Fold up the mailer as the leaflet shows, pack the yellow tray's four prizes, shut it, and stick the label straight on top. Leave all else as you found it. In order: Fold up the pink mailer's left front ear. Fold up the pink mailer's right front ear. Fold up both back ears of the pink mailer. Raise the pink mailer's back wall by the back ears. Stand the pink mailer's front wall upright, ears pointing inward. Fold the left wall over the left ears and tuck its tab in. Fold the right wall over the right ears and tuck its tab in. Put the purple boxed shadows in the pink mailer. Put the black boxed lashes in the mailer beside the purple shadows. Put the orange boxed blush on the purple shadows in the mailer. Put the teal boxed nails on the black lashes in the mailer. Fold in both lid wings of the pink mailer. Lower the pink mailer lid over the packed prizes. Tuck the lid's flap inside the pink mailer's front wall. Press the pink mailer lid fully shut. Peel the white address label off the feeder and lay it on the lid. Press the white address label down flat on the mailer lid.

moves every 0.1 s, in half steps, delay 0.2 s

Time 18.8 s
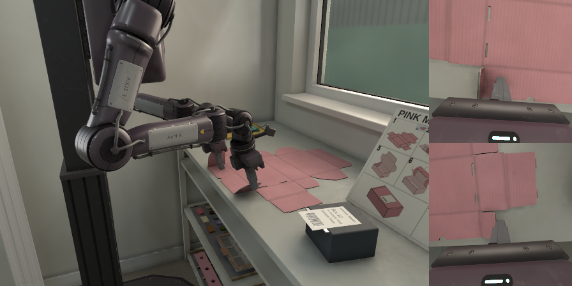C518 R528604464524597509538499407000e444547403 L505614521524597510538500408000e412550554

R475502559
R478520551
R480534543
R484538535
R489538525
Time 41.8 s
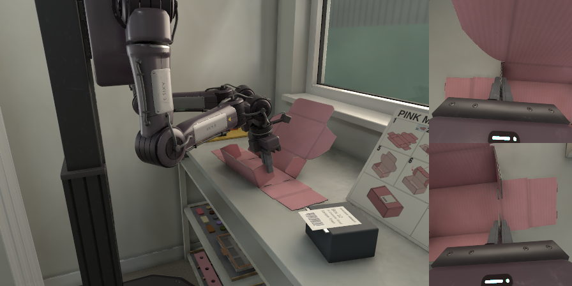C518 R543603486519598508541500409004e469555421 L543602548532594516541502409003e437554542

R490534496498504500504 L479508487516502461500
R490532498 L481510489514502463500
R492528496 L481510489514502465500
L482510491512502469500
L486508491509502474500
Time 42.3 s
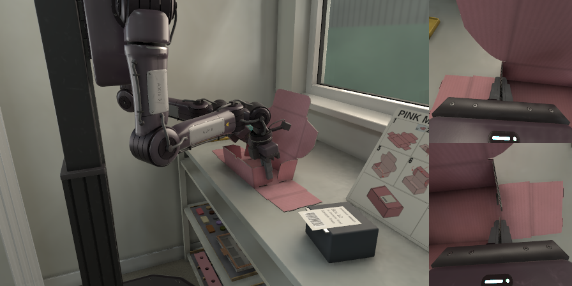C518 R543607486520598508537500407003e465555424 L538603545563572528541501409003e421551554

R492518496 L490508494507500486500
L494510496502500494500
L498512496
L498514496
hold
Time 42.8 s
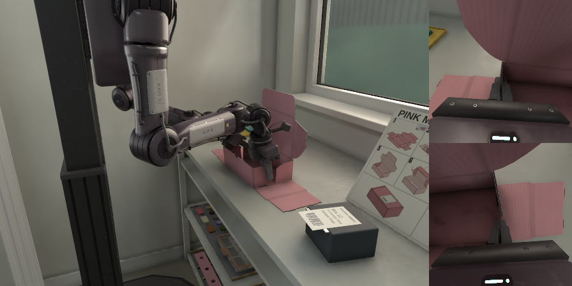C518 R543608486520598508537500407003e465555425 L536604545574559533541500409003e416550555

hold
R496508498500500500513
R498500500
R498498500 L496516498
R500498500500500498500
R512502503502500492500
R522508507505500488500
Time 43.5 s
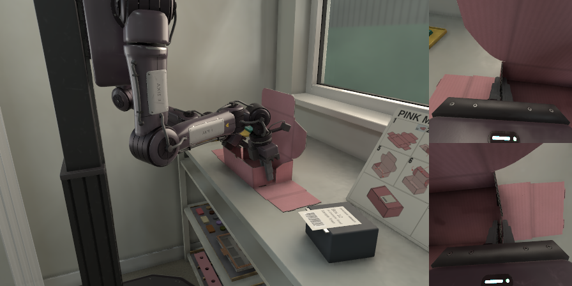C518 R542608486520598508537500407015e465555425 L536604544574559533541499409003e416551554

R524510509505500488500
R520508507502500490500
R512504503502500494500
hold
hold
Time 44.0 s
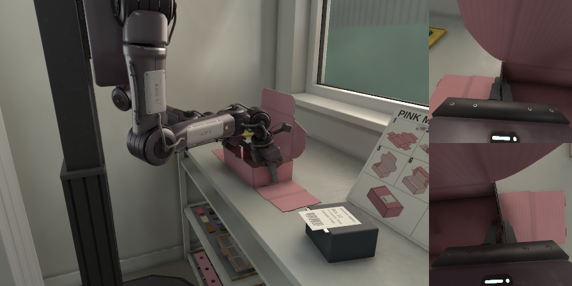C518 R547610487528595510537499407015e463555427 L536604544574559533541499409003e416550554

hold
hold
R500500498
R502500498
hold
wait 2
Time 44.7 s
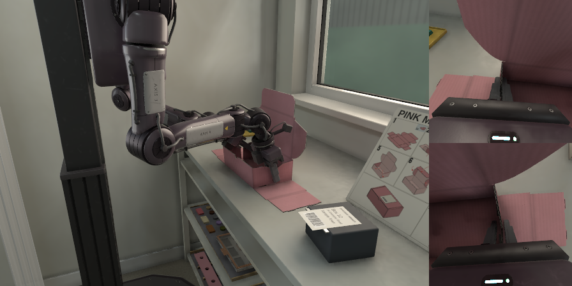C518 R548610487529595511537500407015e463555428 L536604544574559533541499409003e416550554

R500500500500500500484
hold
hold
hold
hold
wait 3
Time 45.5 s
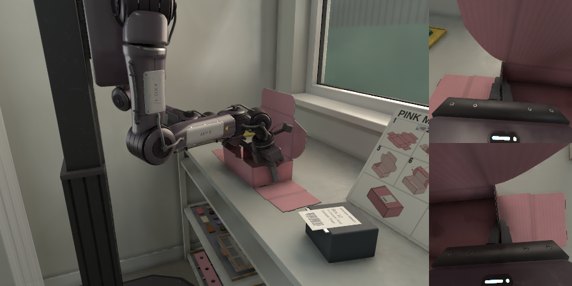C518 R548610488529595511537500407003e463555428 L536604544574559533541499409003e416550554

L498514498502502500540
L496514498502502500540
L496514498500502500540
L496514498500502500540
L496512500502500498540
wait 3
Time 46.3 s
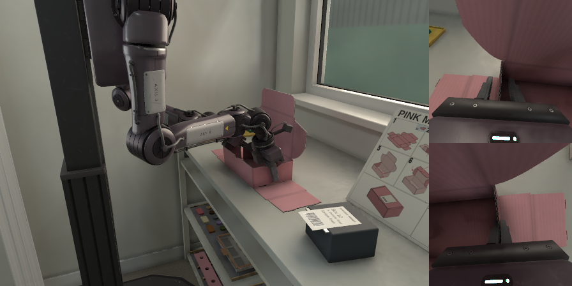C518 R548610488529595511537500407002e463555428 L536604544574560532540499408042e416550555

L496512500502500498500
hold
L496508500
L498502502
L486480497500498500500
L462446492498500506500
L448422496493502520500
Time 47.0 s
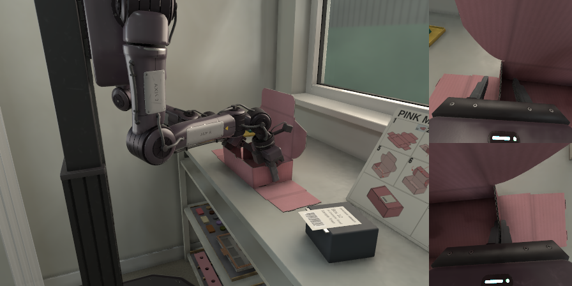C518 R548610488529595511537500407002e462555428 L536604544573560532540499408054e416550555

L450418508486504535500
L454432532484506537500
L459460564489504525500e442494453
R498498498502500500500 L460486588495502514500e435504403
R498498496506500500500 L459502596500500504500e451506386
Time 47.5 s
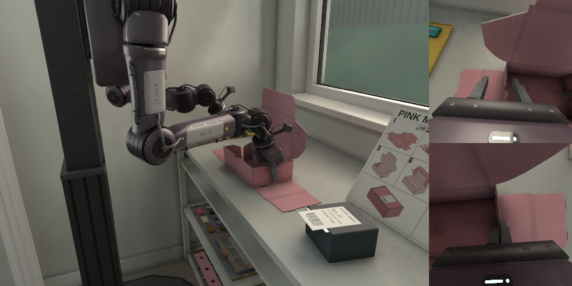C518 R548610487529595511537500407002e462555428 L524587546559577524538499407054e408547559

R498498496506500502500 L461512598
R498500498506500502500 L463520598
R500500500506500502500 L463532594
R500500500506500502500 L466544586500500504500
L471556571498500508500
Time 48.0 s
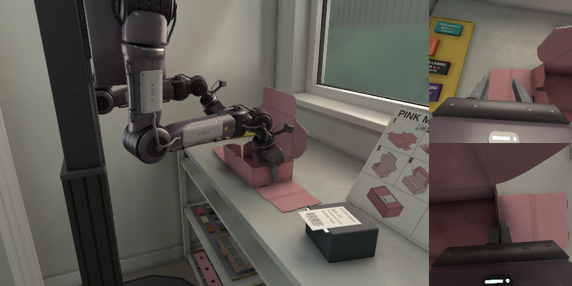C518 R548610487528595514537503407002e459554430 L514588572555581522537500407054e399548532

R498500498504500500500 L480564547496500510500
L489562525498500510500
L496556508498500510500
L500540492498500508500
L505516480
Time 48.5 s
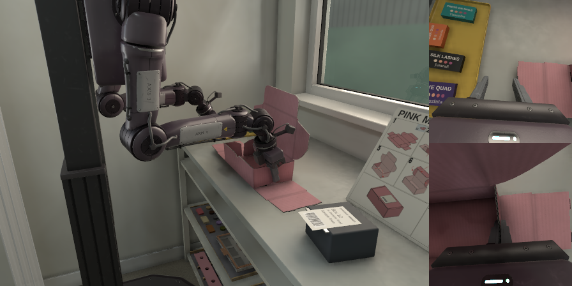C518 R548610487527595517537507407002e457554433 L508603589549585519537500407054e405551532

L507496474
R500500498500500500500 L507484476
R500500500498500498500 L509474476496500498500
R498500502496500498500 L512466469486500493500
R498500504496500498500 L516466461478500491500
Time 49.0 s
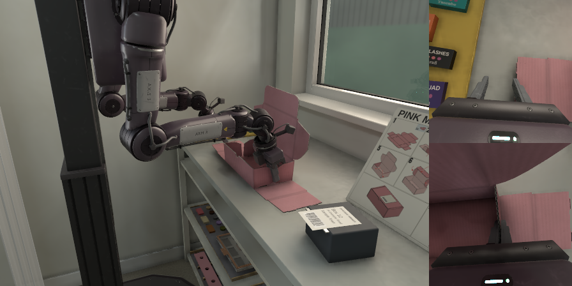C518 R548610487527595517537506407002e457554432 L509608585546587519538500407053e405551533

R496502504498498498500 L518474453473500489500
R496502504498498500500 L521484447473502489500
R496502504498500500500 L523496445474502491500
R496502504498500498500 L524510457480500493500
L523524477
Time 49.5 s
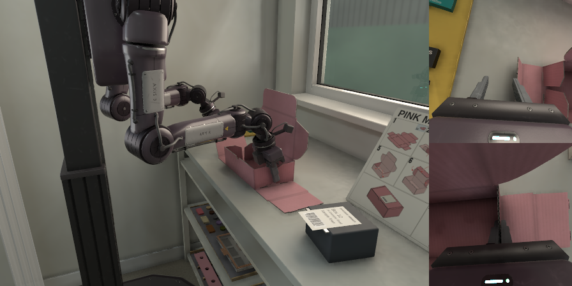C518 R549610487529595512537500407003e462554428 L513600576553585503537480409053e416553522

L520532495
L520534507502502500500
L518526505500500502500
L516490495492500500500
R498504500 L513464479486502497500
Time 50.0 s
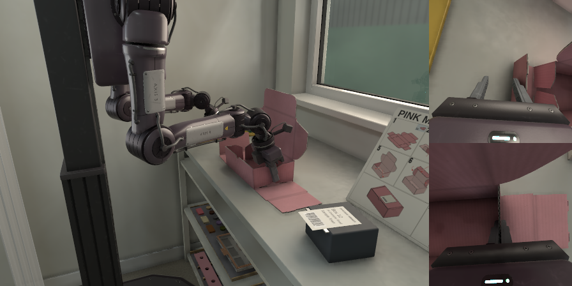C518 R548610487529595511536500407003e462555428 L519607571556583495536471411053e421554522

L514452465484502497500e536500496
L518454453488500499500e520500499
L521462445492500500500e506500492
L523474439e488500497
L525488437e476498497
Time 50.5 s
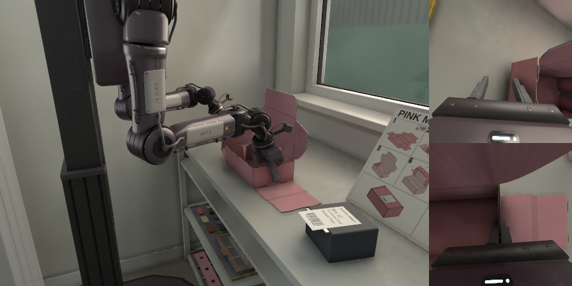C518 R548610487529595511536499407002e463554428 L523599565557581486535461415053e428554522

L518496449e480498493
Le490498496
L500502492
L498502500500500500500
hold
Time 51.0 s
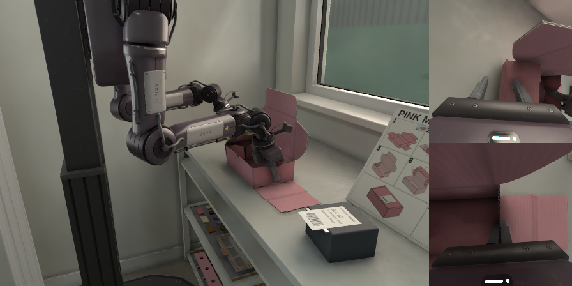C518 R548610487530595511536499407003e463555428 L528595552557581485534460415054e424554520

hold
L509506476504500500500
L518506457512498501500
L518510457522498503500
L516514463532498508500
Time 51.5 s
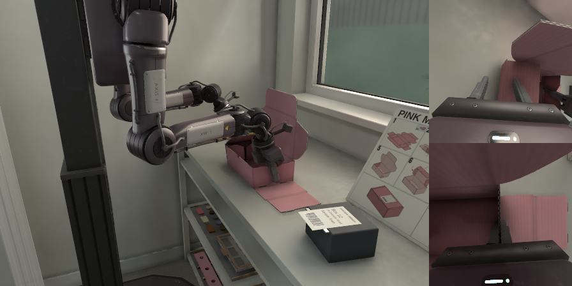C518 R548610487530595511536499407003e463554428 L529595550557580485534460415054e423553520

L512524465535498512500
L508532466533500514500
L501538478531500514500
L496538494527500511500
L487536515518500509500
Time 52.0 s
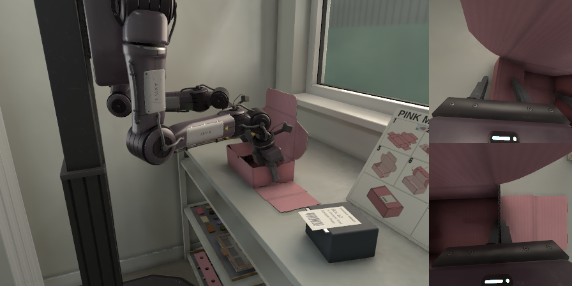C518 R548610487530595511536499407003e463554428 L534599540551585507537485408054e416553544

L485526529
L487514521
hold
L500500502502500500500
hold
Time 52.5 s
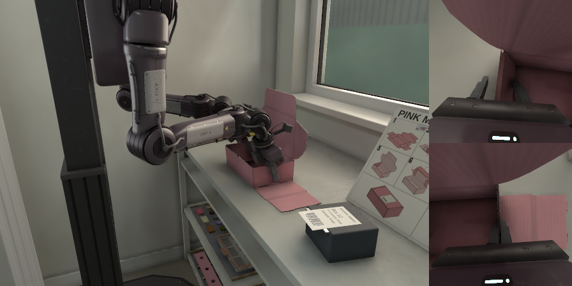C518 R548610487530595511536499407002e462555428 L532606542546587518537499407054e420551555

L500498500
L500498500500500500460
L506500502500504500460
L510504506500506500460
L508506504
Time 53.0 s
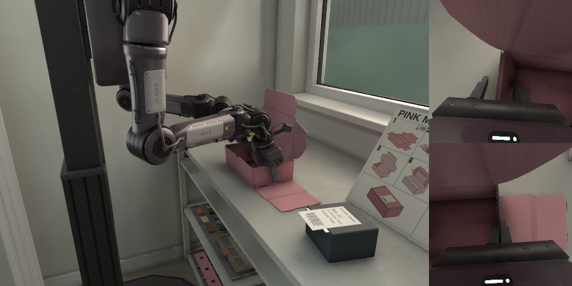C518 R548610488530595511536499407002e462554428 L532606543546587518537500407054e420551555

L502506500500502500460
L500504502502500498473
L498508506
L498514502
L498520498
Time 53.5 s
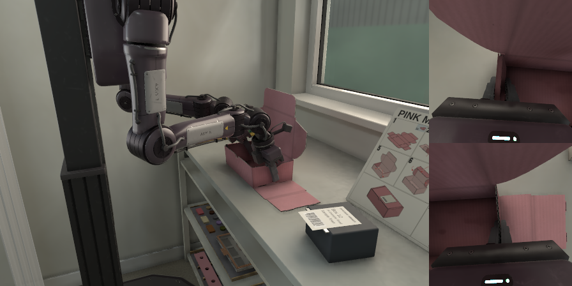C518 R548610488530595511536499407003e463554428 L534607543547587516534499406018e420551553

L498526498
L496532498500500502497
L496536498500500502506
L496544498
L496538498
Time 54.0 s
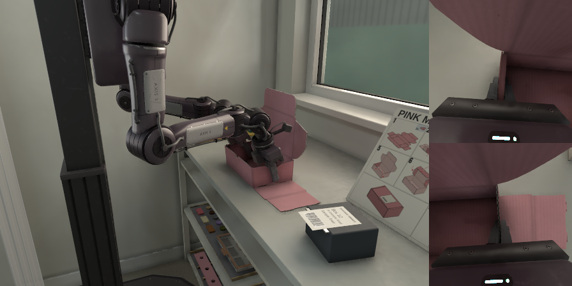C518 R548610488530595511536499407002e463554428 L534610544548586517534500406010e421551553

L496536498
hold
hold
hold
hold
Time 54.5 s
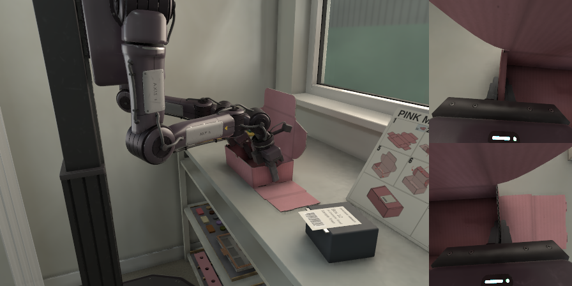C518 R548610488530595511536499407002e463554428 L534611544546587517534500406010e421551553

L496532500506500500515
L496532502512500503500
L496532504516498503500
L494532506522498505500
L496532506522498505500
L496532504520498503500
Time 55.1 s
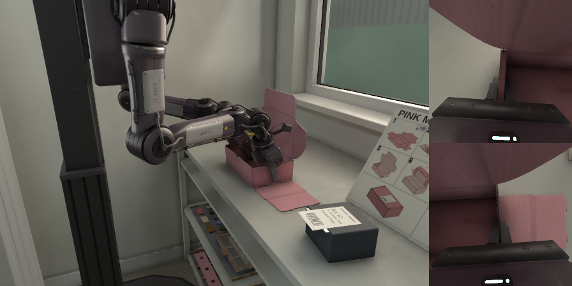C518 R548610488530595511536499407002e463554428 L534612544545587520533505406017e423551555

hold
hold
hold
R500504498e505500488 L498532498
Re513500471
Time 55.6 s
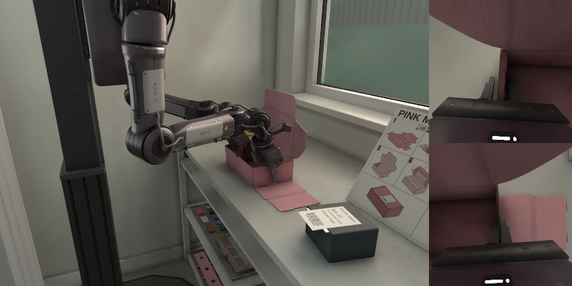C518 R548610488530595511536499407002e463554428 L533612545541587528532515406025e427550559

Re518500461
Re520500461
Re522498463
Re522496467
Re524496469
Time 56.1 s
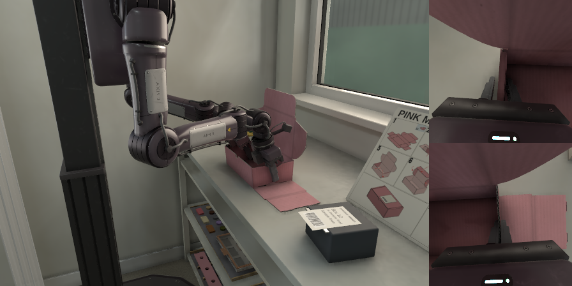C518 R548610488530595511536499407002e467554421 L533612545541587528532514406025e427550559

Re525494471
Re529494473
R500502498500498500540e529494477 L500530498506496496483
R500500498500500500540e521496485 L502520496496496494500
R500498498500500498540e510496490 L504508494488498489500
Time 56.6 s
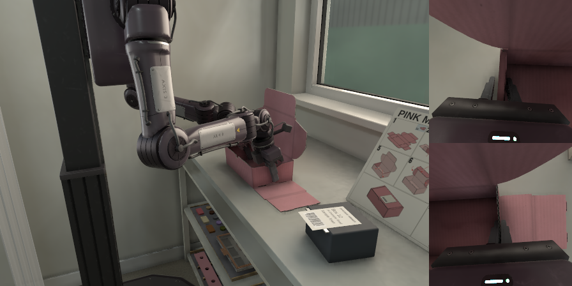C518 R548610488530595511536499407002e474553413 L533612545541587528532514406025e427550559

R500496498498498498540 L508496494487498487500
R500496500500498498540 L506490496484500489500
R500496502500500500530 L502494500490500494500
R494488500
R480450495
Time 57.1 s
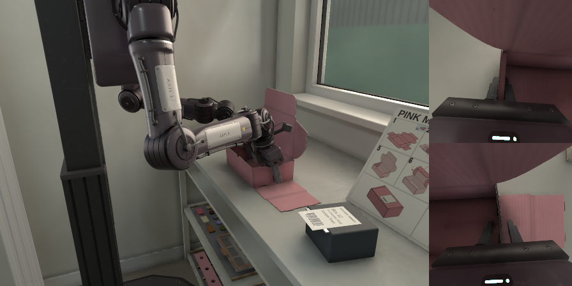C518 R549610487530595511536499407038e476553410 L534611544546587517533501406010e421552552

R473416485500500498500
R484410467502500492500
R503424446507502484500
R530454425509502476500 L498498504498500498500
R550480412511502473500 L495498512496500498500
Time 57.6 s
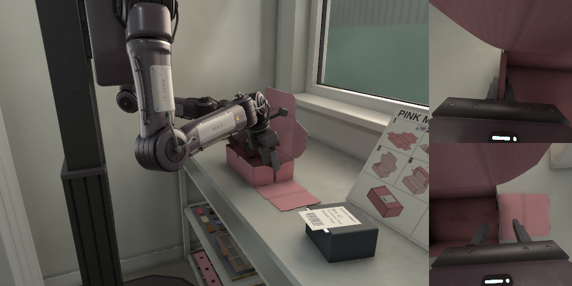C518 R545595484533594511536499407054e471552408 L534610544547587517534500406009e421552552

R557494407511502473500 L491500518494500498500
R553504406509502476500e473468439 L489500521492500498500
R544524410e478478465 L489498521492500498500
R536546418500502498500 L491500520494500498500
R523562439498502506500 L493500514496500498500
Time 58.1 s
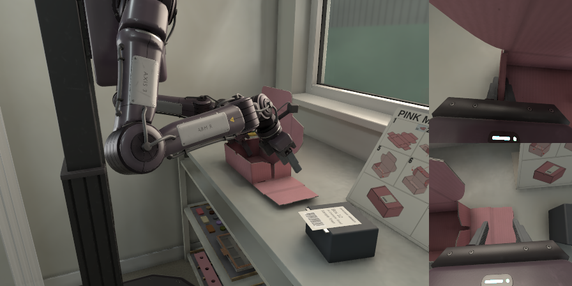C518 R557589461553583519534500406054e462545390 L533610548548587513534496406009e417552549

R512568463496500510500 L496500510
R505562482496500510500 L498498506498498498500
R500550498498500508500
R493528514498500504500
R489506521
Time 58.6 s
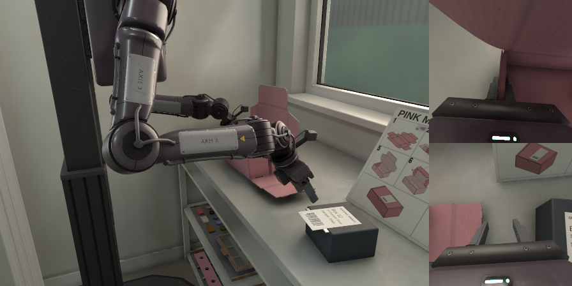C518 R563605447549585517534500406054e462545390 L532610551549586511534493406009e415552547

R489490521
R491478522502500500500 L498500500502502500500
R489468529512500505500 L498500496504502502500
R484466537520500507500 L498500492504502502500
R482472545526500509500 L500498490504502500500
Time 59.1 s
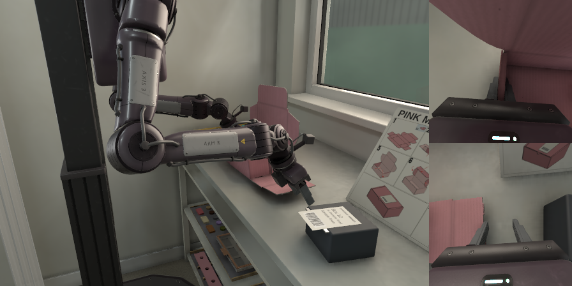C518 R562606451548586516533499406053e463546391 L532610552549586512534493406010e415552548

R480480549530498509500 L502500492504502500500
R481490553528498509500 L502500492502502500500
R486504549522500509500 L500500494502502500500
R498518538514500505500 L500500494
R509528522
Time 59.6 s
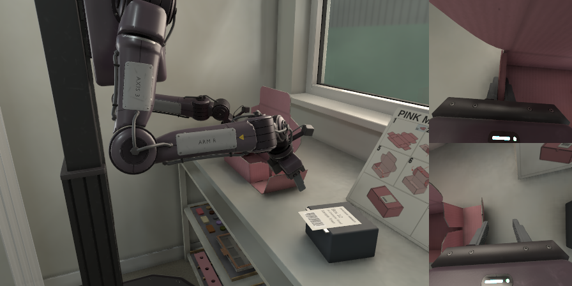C518 R558600462541584536533523408053e458550403 L532611552547587517535500406010e417551551

R518534511498500500500
R518530507
R509502512506500502500
R499474520512500507500
R490456532514498509500
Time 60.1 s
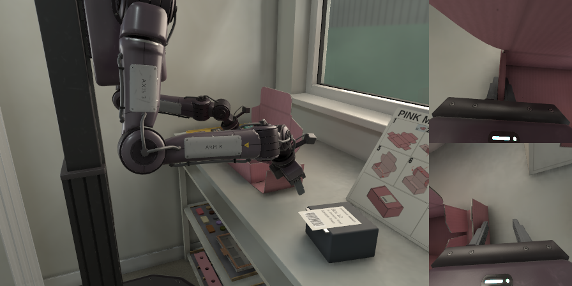C518 R561607468539583540532528410053e462552407 L532611551547587517535500406010e417551552

R484452541512498509500
R479458553508500506500
R477468559506500502500
R477480563
R477490557
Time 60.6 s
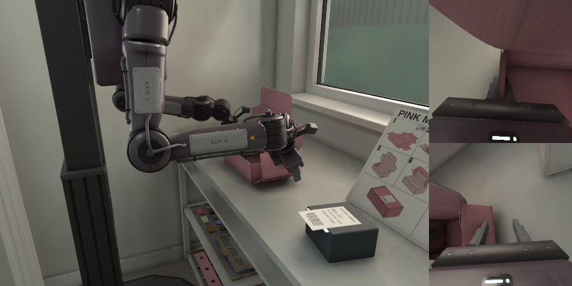C518 R558598477533581548531539413053e464553414 L532611552547587518535500406010e417551552

R486498533
hold
hold
R498500502
R491502522496500498500
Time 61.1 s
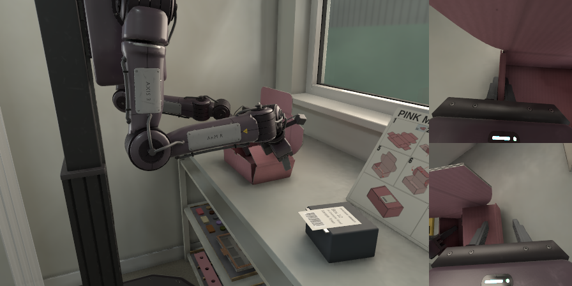C518 R554595488533581549531540414054e463554417 L532611552547587518535500406010e417551552

R486504543492502494500
R486508543481502489500
R486514535471502485500
R484522533467500484500
R485532527467500486500
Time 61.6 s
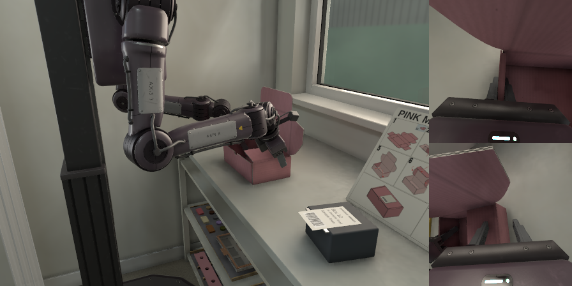C518 R552595496537582544532533411053e465553414 L532611551547587518535500406010e417551552

R491534516469500488500
R496532502472502491500
R503528484482500495500
R507524470494500498500
R503514476
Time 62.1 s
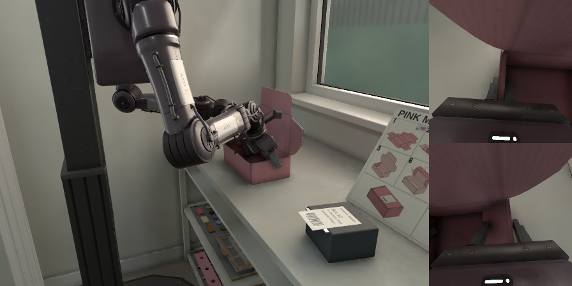C518 R550603502547586519534502406054e488549409 L532611551547587517534500406010e417551552

hold
hold
R500498500
R500500498500500500460
R504502494500500500460
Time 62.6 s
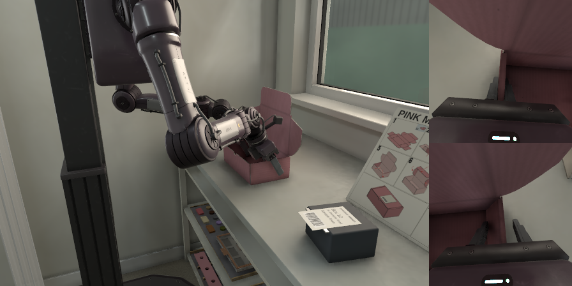C518 R551606498548586517534500406054e488549407 L532611551547587517534500406009e417551552

R506504492500498500460
R504504494
R500506496
R500506496498502500470
R504510490
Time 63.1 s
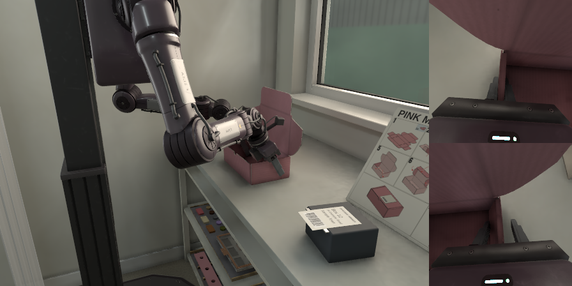C518 R552607497547586518535500406039e487549406 L532611551547587517534500406009e417551552

R502516490
R502522490
R500534490
R500544490
R500556490
